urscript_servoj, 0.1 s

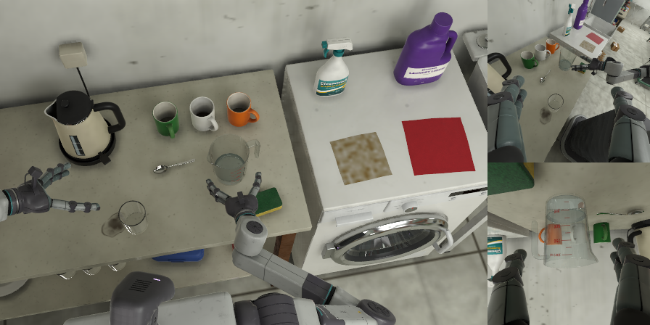R joints -3 53 -32 134 -22 -54 -21, 523 -251 119, 90 4 -43, -4 100 0, 126, tips 0 -75 146, 12 74 147, -12 74 147. L joints 42 47 -6 121 -83 84 -95, 450 144 391, 31 -79 -54, -85 -48 21, 126, tips 0 75 145, 12 -74 147, -12 -74 147. Torso joints 261. Camera -164 -138 1663, 43 -9 -90, -18 -98 1
servoj([-0.0599, 0.9172, -0.5547, 2.3405, -0.3918, -0.9470, -0.3721]) # right
rq_move(0) # right
set_thumb([0.000, -0.075, 0.146]) # right
set_index([0.012, 0.074, 0.147]) # right
set_middle([-0.012, 0.074, 0.147]) # right
servoj([0.7342, 0.8148, -0.0983, 2.1113, -1.4568, 1.4633, -1.6551]) # left
rq_move(0) # left
set_thumb([0.000, 0.075, 0.145]) # left
set_index([0.012, -0.074, 0.147]) # left
set_middle([-0.012, -0.074, 0.147]) # left
set_torso([0.261])

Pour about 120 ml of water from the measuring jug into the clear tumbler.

servoj([-0.0317, 0.9022, -0.5667, 2.3127, -0.3819, -0.9385, -0.3814]) # right
servoj([0.7008, 0.8200, -0.0871, 2.1236, -1.4631, 1.4533, -1.6714]) # left
set_thumb([0.000, 0.071, 0.147]) # left
set_index([0.012, -0.071, 0.148]) # left
set_middle([-0.012, -0.071, 0.148]) # left
